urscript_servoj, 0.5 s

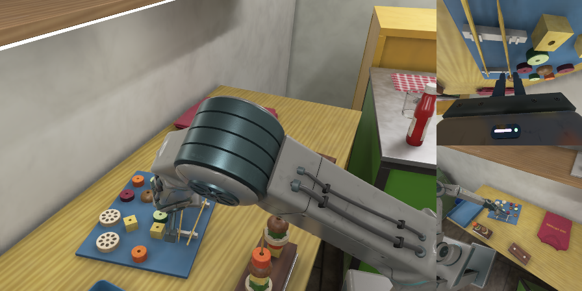R joints -18 53 -44 109 -39 13 107, 566 -278 53, 16 -68 -71, 97 23 0, 16. Torso joints 498. Base. Camera 312 374 657, 20 -82 -53, -97 -23 0
servoj([-0.3078, 0.9219, -0.7594, 1.8959, -0.6791, 0.2214, 1.8686])
rq_move(218)
set_torso([0.498])
set_base([0.000, 0.000, 0.0000])

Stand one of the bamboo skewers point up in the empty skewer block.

servoj([-0.3202, 0.9831, -0.7676, 1.8891, -0.6596, 0.1890, 1.8983])
set_base([0.000, 0.000, 0.0003])
